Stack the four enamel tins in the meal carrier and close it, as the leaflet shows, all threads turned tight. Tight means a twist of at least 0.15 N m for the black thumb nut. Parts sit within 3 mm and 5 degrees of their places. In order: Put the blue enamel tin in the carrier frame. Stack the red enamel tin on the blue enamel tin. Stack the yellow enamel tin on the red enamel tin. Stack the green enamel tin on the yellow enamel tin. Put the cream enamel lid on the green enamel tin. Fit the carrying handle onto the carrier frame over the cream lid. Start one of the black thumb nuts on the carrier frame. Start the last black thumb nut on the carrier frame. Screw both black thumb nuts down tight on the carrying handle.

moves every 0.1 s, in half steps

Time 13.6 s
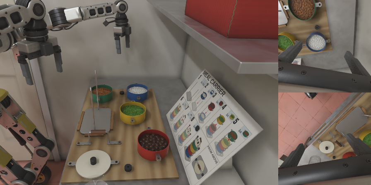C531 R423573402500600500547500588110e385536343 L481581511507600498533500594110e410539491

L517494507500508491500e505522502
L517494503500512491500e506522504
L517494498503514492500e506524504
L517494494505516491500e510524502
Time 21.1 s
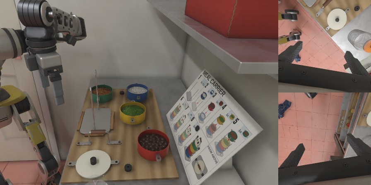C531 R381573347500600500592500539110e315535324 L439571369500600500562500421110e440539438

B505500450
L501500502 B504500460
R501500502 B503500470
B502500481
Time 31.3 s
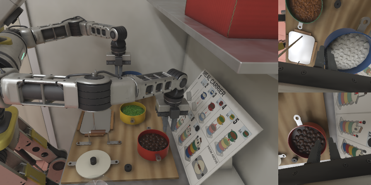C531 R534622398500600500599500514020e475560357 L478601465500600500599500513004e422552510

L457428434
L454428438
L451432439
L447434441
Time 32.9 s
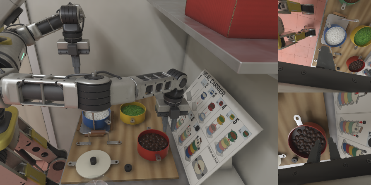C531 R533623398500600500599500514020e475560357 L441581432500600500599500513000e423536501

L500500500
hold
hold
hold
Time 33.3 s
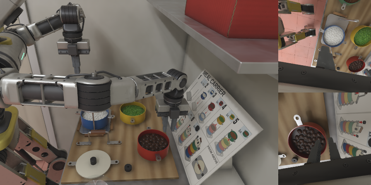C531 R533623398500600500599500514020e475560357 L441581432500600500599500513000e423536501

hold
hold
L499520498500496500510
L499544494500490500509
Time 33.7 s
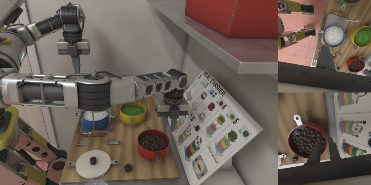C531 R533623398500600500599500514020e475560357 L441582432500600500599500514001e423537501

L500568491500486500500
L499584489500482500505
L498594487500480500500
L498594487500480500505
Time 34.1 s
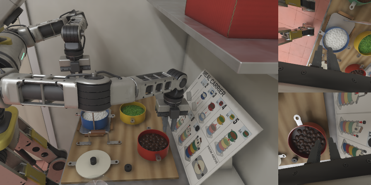C531 R533623398500600500599500514020e475560357 L441599429500600500596500526013e426544500

L498590487500480500500e514538491
L497584490500482500500e512534488
L498568492500486500500e509528491
L499548494500490500500
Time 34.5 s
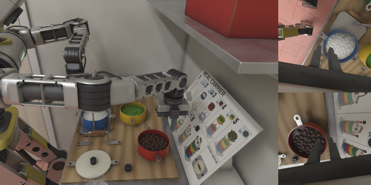C531 R533623398500600500599500514020e475560357 L440617427500600500592500539018e429552498

L501524497
L500508500500498500503
L500498500
hold
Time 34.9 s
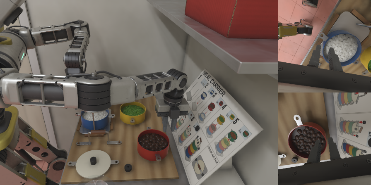C531 R533623398500600500599500514020e475560357 L440620427500600500591500541021e429554497

hold
hold
L505516491
L508534485
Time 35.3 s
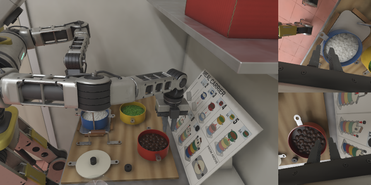C531 R533623398500600500599500514020e475560357 L441622426500600500591500541021e430554496

L507544483
L506544488
L503538492
L502530499
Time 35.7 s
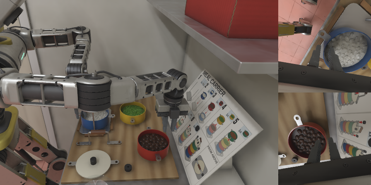C531 R533623398500600500599500514020e475560357 L442630423500600501591500541021e431560493

L500518500
hold
hold
L500500500499500498479
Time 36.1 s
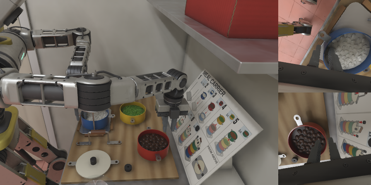C531 R533623398500600500599500514020e475560357 L442633423500600500591500541021e431561493

hold
hold
hold
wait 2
L498490505500504500500
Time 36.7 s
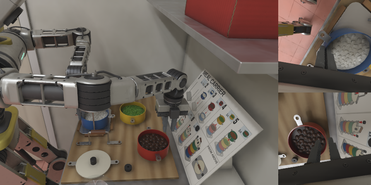C531 R533623398500600500599500514020e475560357 L442633424500600500591500541003e431561493

L495480513500510500500
L497482517500516500500
L495490518500524500500
L495496518501528497500
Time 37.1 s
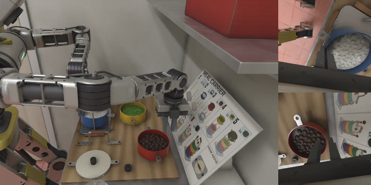C531 R534623398500600500599500514020e475560357 L440630427499600499596501527003e430560497

L496496520501528497500
L496498520501530497500
L498498519501530497500
L498498519501528497500e493490512
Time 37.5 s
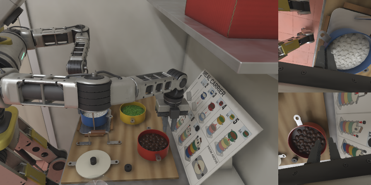C531 R533623398500600500599500514020e475560357 L440630431500600500600500506003e428559500

L499496521501528497500e491490518
L501496520501530497500e491492518
L502496519501530497500e491494518
L502498519502528499500e492496515
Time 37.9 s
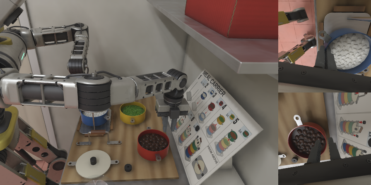C531 R533623398500600500599500514020e475560357 L440630435500600500599500484003e426558504

L502498519500528500500e490496516
L502498519499528498500e489496519
L502498519499528498500e490496516
L502498514501524497500e493496512
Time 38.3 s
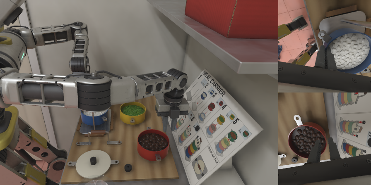C531 R534622398500600500599500514020e475560357 L440630439500600500594500466003e424557507

L503498510499518498500e495498507
L503496505e496498502
L503498501499502498500e498498501
L500498500
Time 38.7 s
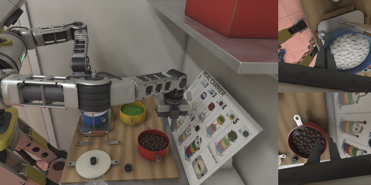C531 R533623398500600500599500514020e475560357 L441630440500600500591500458003e424557508

hold
L500498500
L502508499
L502518499500500500517
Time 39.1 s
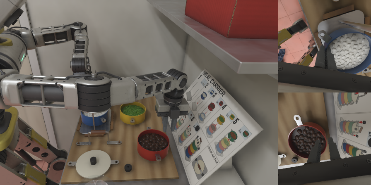C531 R533623398500600500599500514020e475560357 L441631440500600500591500458003e424558508

L500514500
hold
hold
L500498500
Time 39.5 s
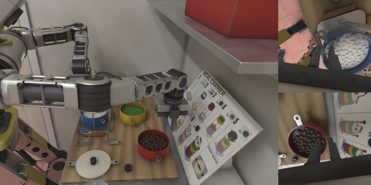C531 R533623398500600500599500514020e475560357 L441633440500600500591500458020e424559508

L498486496500492500500
L495470494500484500500
L492464488500474500500
L491468486500466500500
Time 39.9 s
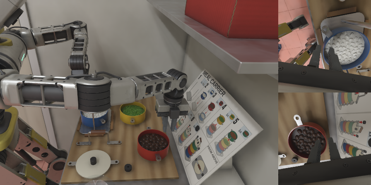C531 R533623398500600500599500514020e475560357 L440628439500600500595500468020e424556508

L492472484500462500500
L494474483500462500500
L497476484500462500500
L497482484498462501500e506484488
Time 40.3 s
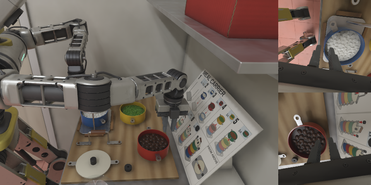C531 R533623398500600500599500514020e475560357 L438621435500600500600500500020e425554505

L498488483498462501500
L501494484500462500500
L501498484501462502500
L501498484500462500500
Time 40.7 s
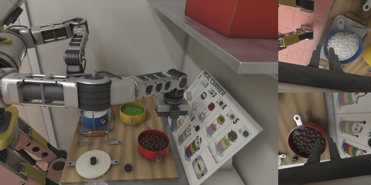C531 R533623398500600500599500514020e475560357 L438620432500600500597500524020e427552502

L504500485500462500500
L506500486500462500500
L506500486500462500500
L506500486500464500500
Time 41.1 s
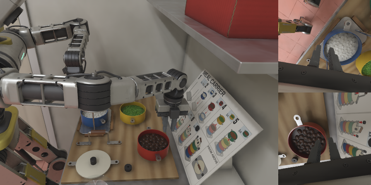C531 R533623398500600500599500514020e475560357 L440620429500600500584500554020e428552499

L506500488500470500500
L504500494500478500500
L503500496
hold
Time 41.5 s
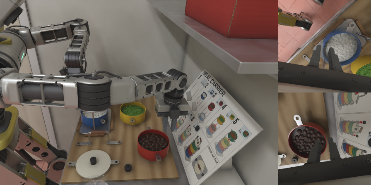C531 R533623398500600500599500514020e475560357 L440620427500600500576500564020e429552497

L500500500
hold
L502504499
L506518495e504504494
L510532489e507512488
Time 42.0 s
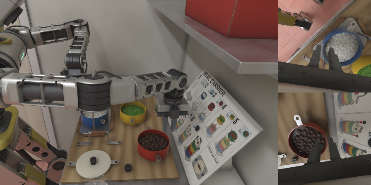C531 R533623398500600500599500514020e475560357 L441623426500600500577500564020e429552497

L509542487e509520482
L506544490
L505538496
L502530499
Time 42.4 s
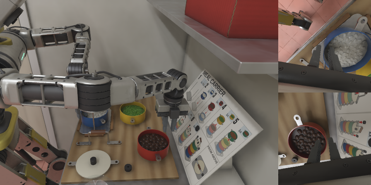C531 R533623398500600500599500514020e475560357 L443631425500600500577500564020e431557493

L500518500
hold
hold
L500498500500500500480
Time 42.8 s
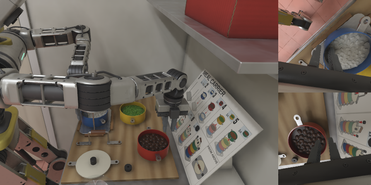C531 R533623398500600500599500514020e475560357 L442633425500600500577500564020e431558493

hold
hold
hold
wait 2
L500486500
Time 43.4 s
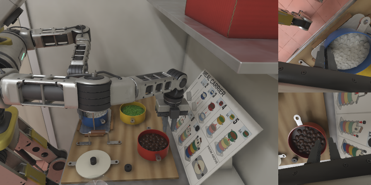C531 R533623398500600500599500514020e475560357 L442632425500600500577500564004e431558493

L500474500
L503468501
L500468500
L500478500
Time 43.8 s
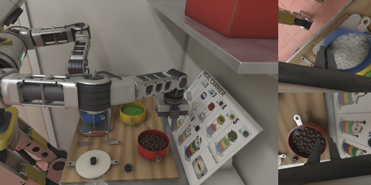C531 R533623398500600500599500514020e475560357 L442626425500600500577501564004e431556494

hold
hold
L502468499
L500436500
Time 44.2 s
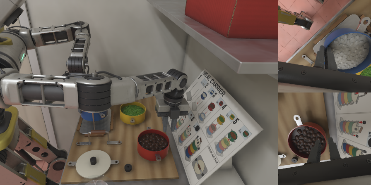C531 R534623398500600500599500514020e475560357 L443622425499600500577501564004e430554494

L500412500
L500404500e488444503
L503394501e486440502
L503390501501502497500e485444501
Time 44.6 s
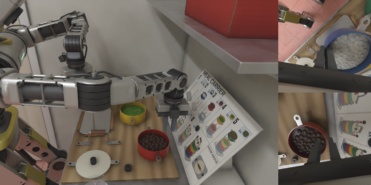C531 R534623398500600500599500514020e475560357 L443601425500600500577501564004e428544495

L500392500501506497500e486452498
L500396500502514499500e486454494
L499406503502524499500e485460496
L497420508502534499500e487470500
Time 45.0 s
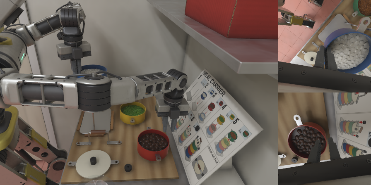C531 R533623398500600500599500514020e475560357 L442580425500600500585500553004e425534495

L496448515502538499500e491486509
L497474521500540500500e493500517
L496496524499540498500e495512522
L496510524501538497500e496518524
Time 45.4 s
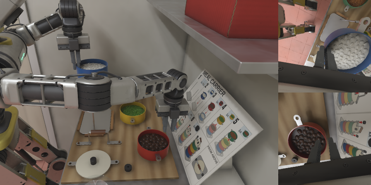C531 R534623398500600500599500514020e475560357 L441576430500600499597500526004e423534498

L495524518502530499500e500520518
L499530512502522499500e502520513
L500520504501512497500e502512508
Le500502504
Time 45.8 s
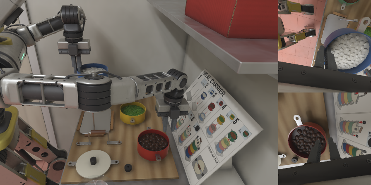C531 R534623398500600500599500514020e475560357 L441581432500600500599500512004e424538501

hold
hold
L500498500
L500502500
L500506500
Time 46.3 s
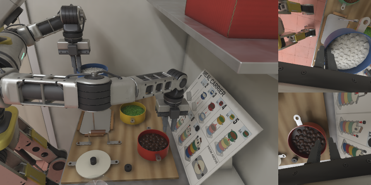C531 R534623398500600500599500514020e475560357 L441581432500600500599500512004e424538501

L500508500499498498500
L500508500
L500508500
L500508500
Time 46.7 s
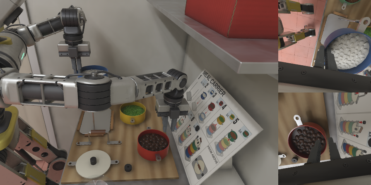C531 R533623398500600500599500514020e475560357 L441583432500600500599500513004e424539501

L500508500
L500508500
L500506500
L500506500
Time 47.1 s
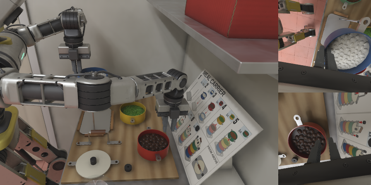C531 R533623398500600500599500514020e475560357 L441586432500600500599500513004e424541502

L500508500
L500508500
L500506500
L500506500
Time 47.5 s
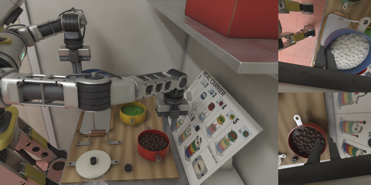C531 R533623398500600500599500514020e475560357 L441588432500600500599500513004e425542502

L500504500
hold
hold
R500516491 L500522500
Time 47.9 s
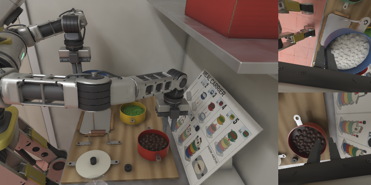C531 R533623398500600500599500514020e475560357 L441589432500600500599500513004e425542502

R503534483 L500548500
R504544480 L502570499e506532504
R502542486 L502580499e507538501
R501538493 L500586500e507542501
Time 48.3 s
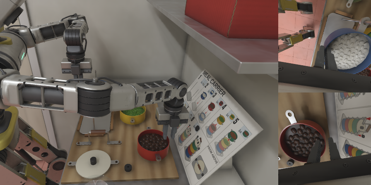C531 R534631395500600500599500514020e474564356 L441603432500600500599500513004e426549503

R501530497500500500480 L500586500e506542499
R500518500 L500586500e505542497
L498584501e505542496
L501572502501498497500
